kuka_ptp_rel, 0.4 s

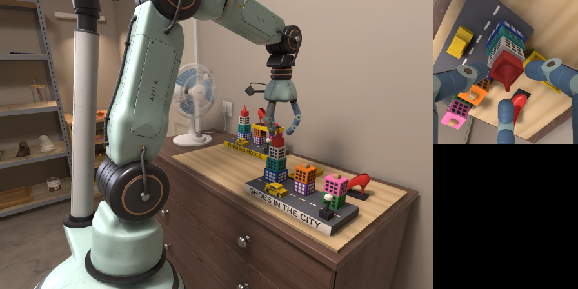R joints 1 1 97 0 72 -6, 415 -4 1083, 1 0 -100, 100 9 1, 43, tips 0 -28 146, 26 15 146, -26 16 146. Torso joints 199. Base. Camera -187 -481 1275, 58 76 -30, 79 -61 -1

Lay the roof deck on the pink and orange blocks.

PTP_REL {A1 0.09, A2 1.64, A3 -7.74, A4 0.02, A5 6.56, A6 -18.39}
GRIP(91.7)
SET_thumb({thumb_x 0.0, thumb_y -25.5, thumb_z 0.1})
SET_index({index_x 20.4, index_y 11.6, index_z 0.4})
SET_middle({middle_x -21.0, middle_y 12.1, middle_z 0.1})
